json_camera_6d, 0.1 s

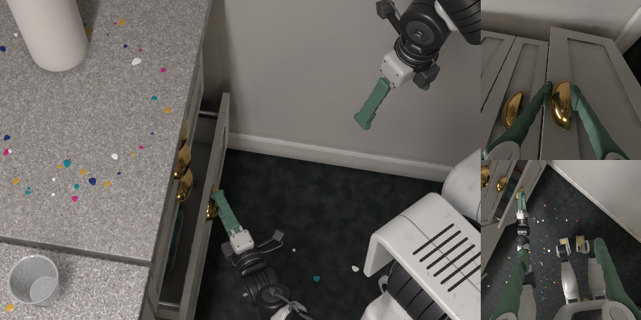R 269 -106 1223, -3 41 91, 81 -52 26, 124. L -53 103 1719, -41 -77 48, 3 52 85, 33. Camera 1818, 3 -41 -91
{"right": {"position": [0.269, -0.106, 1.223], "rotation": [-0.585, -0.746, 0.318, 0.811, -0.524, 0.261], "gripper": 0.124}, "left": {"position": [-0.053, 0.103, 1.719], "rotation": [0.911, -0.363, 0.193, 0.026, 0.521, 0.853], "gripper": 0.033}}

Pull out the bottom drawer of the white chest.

{"right": {"position": [0.269, -0.106, 1.223], "rotation": [-0.585, -0.746, 0.318, 0.811, -0.524, 0.261], "gripper": 0.124}, "left": {"position": [0.002, 0.113, 1.718], "rotation": [0.913, -0.363, 0.186, 0.034, 0.523, 0.851], "gripper": 0.000}}
